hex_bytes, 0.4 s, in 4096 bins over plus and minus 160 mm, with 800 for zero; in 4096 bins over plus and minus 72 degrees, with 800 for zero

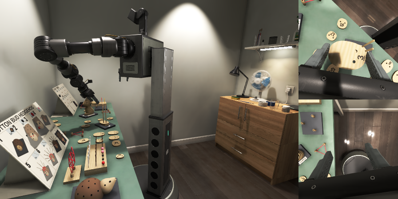R -268 159 1628, -13 97 22, 85 0 52, 72. L -423 281 1165, 38 81 46, 77 0 -64, 79. Base. Camera 480, 0 22 98, 100 -2 0

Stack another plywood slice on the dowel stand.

8008008008008008005889419EA91E8237FD7CE5F4800800800
